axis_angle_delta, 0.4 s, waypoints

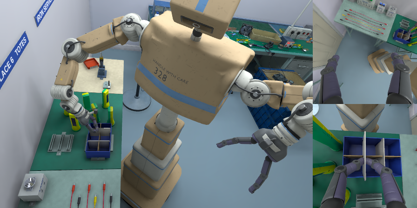R 265 -294 113, -26 43 -86, 78 63 7, 0, tips 0 -7 144, 0 6 146. L 279 339 566, 42 -27 -87, -44 -90 7, 126, tips 0 75 146, 0 -74 147. Base. Camera 669 205 1076, -61 -27 -74, -56 81 17

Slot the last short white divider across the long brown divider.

right position: 0.0 0.0 -3.3; rotation: 0.43 0.89 -0.10 0.1; thumb: 0.0 2.3 -1.4; index: 0.0 -3.4 -2.4
left rotation: 0.28 -0.96 -0.03 0.1
base: 0.0 0.0 0.0
